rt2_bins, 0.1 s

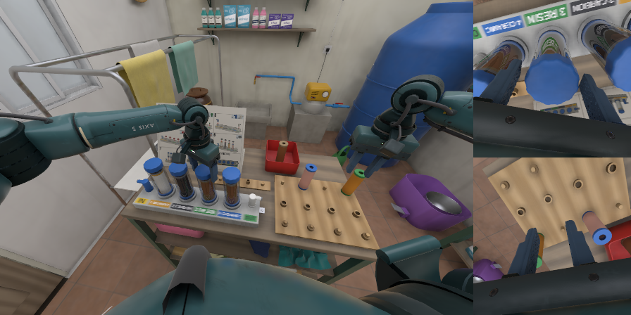R 330 -418 244, 0 1 -100, 57 82 0, 34. L 477 6 182, 0 0 -100, 74 67 0, 74. Base. Head -13 42. Camera 111 -19 565, 72 -16 -67, -22 -98 0

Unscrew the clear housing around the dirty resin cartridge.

0 128 128 128 128 128 128 176 128 128 128 128 128 128 175 128 128 128 128 128
